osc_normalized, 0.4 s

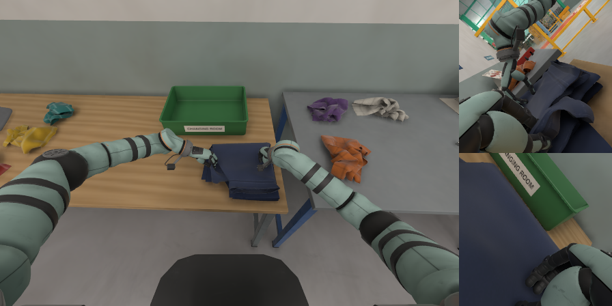R 523 -141 53, 0 0 -100, 98 22 0, 19, tips 14 23 104, 18 54 105, 4 55 105. L 501 71 68, 0 -33 -94, -1 94 -33, 0, tips 15 -37 105, 18 -48 107, 5 -44 105. Base. Head 0 48. Camera 98 -1 649, 63 0 -78, 0 -100 0

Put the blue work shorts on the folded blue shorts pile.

[-0.002, 0.000, 0.004, 0.000, 0.000, 0.000, 0.50, 0.000, 0.000, 0.000, 0.000, 0.000, 0.000, 0.000, 0.000, 0.000, 0.004, 0.038, 0.076, -0.148, -0.001, 0.003, 1.00, 0.000, 0.000, 0.000, 0.000, 0.000, 0.000, 0.000, 0.000, 0.000, 0.000, 0.000, 0.000, 0.000, 0.000]
